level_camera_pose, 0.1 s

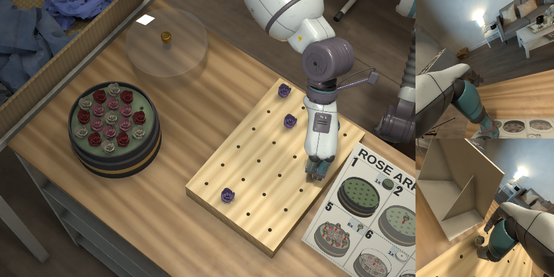R 211 1329 621, 0 100 -1, -19 -1 -98, 28, tips 21 24 153, 22 92 155, 8 54 93. L 386 1146 290, 0 100 0, 30 0 95, 119, tips 21 13 152, 30 -130 154, 6 -130 154. Camera 1441, -2 89 45, 100 3 0
R553832405500600499481499402028t500500500i500500500m500500500 L597787323500600500530500595119t500500500i500500500m500500500

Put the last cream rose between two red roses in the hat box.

R553833405500600499481499402026t500502500i500496500m500500499
